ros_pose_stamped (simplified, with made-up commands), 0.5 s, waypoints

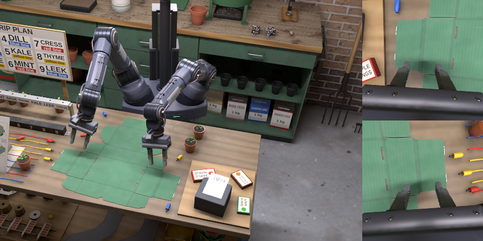R 555 -389 892, 23 -29 -93, -34 -92 20, 50. L 680 -46 894, 37 7 -93, -34 -92 -20, 50. Base. Camera 1892 -65 2160, -76 7 -65, 6 100 4
right_pose: {position: {x: 0.5552, y: -0.3888, z: 0.8924}, orientation: {x: 0.969, y: -0.159, z: 0.142, w: 0.128}}
right_gripper: {position: 0.0500}
left_pose: {position: {x: 0.6800, y: -0.0463, z: 0.8942}, orientation: {x: -0.963, y: 0.187, z: -0.179, w: 0.070}}
left_gripper: {position: 0.0498}
base: {forward: 0.0000, left: 0.0000, turn_left: 0.000}

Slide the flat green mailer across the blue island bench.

right_pose: {position: {x: 0.5589, y: -0.3763, z: 0.8941}, orientation: {x: 0.969, y: -0.159, z: 0.142, w: 0.127}}
left_pose: {position: {x: 0.6743, y: -0.0576, z: 0.8964}, orientation: {x: -0.963, y: 0.187, z: -0.181, w: 0.070}}
base: {forward: 0.0000, left: -0.0001, turn_left: 0.000}
